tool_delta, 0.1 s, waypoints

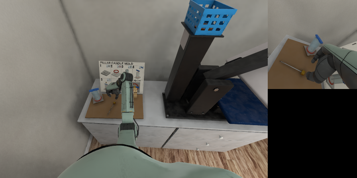R -176 711 540, -4 100 -8, -92 0 40, 24, tips 19 27 148, 20 86 150, 8 52 89, -13 48 79. Base. Camera 815, 0 75 66, 100 0 0

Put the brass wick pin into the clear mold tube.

R491500502500525500499t500501500i500499500m500500500r500500499 B500500500
